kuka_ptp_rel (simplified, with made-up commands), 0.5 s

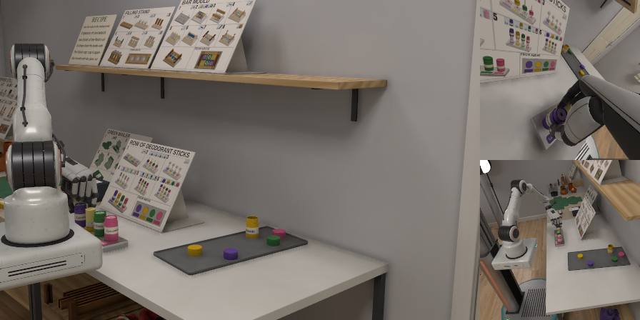R joints -73 41 90 -59 89 113, 341 476 84, 2 -2 -100, 64 -77 3, 24, tips 20 35 176, 22 97 178, 9 64 89, -14 61 80, -31 59 72. Torso joints 516. Base. Camera -337 -1416 626, 57 80 -19, 82 -58 1

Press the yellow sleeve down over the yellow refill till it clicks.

PTP_REL {A1 0.11, A2 -2.65, A3 -0.11, A4 -0.85, A5 2.92, A6 -2.78}
GRIP(31.0)
SET_thumb({thumb_x 0.9, thumb_y -4.5, thumb_z -0.1})
SET_index({index_x 0.1, index_y 4.5, index_z 0.0})
SET_middle({middle_x 0.0, middle_y -0.7, middle_z 13.7})
SET_ring({ring_x 0.6, ring_y -3.4, ring_z 8.3})
SET_little({little_x 0.5, little_y -3.5, little_z 8.7})
